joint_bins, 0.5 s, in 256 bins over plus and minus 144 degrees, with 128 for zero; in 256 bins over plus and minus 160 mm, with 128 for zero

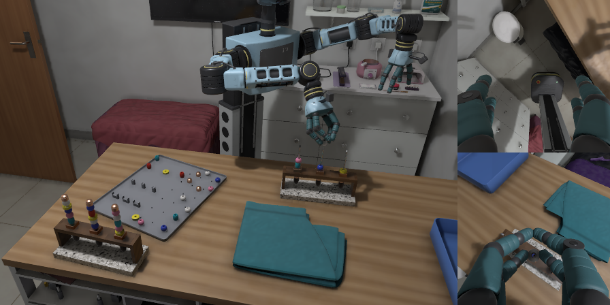R joints 101 52 -93 105 -121 80 -18, 602 -250 1076, 63 -19 -75, -29 -96 0, 0, tips 19 -7 130, 19 6 130, -19 15 131, -19 -15 131. L joints 114 28 -96 63 -73 103 -53, 562 185 1140, 0 0 -100, 0 -100 0, 112, tips 19 66 131, 19 -66 131, -19 -66 131, -19 66 131. Torso joints 695. Base. Camera 1225 -1138 1657, -67 53 -52, 62 78 0

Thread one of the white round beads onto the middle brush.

127 128 127 129 127 127 129 0 128 128 128 128 128 128 128 128 128 128 128 128 128 128 128 128 128 128 128 255 128 128 128 128 128 128 128 128 128 128 128 128 128 128 128 128
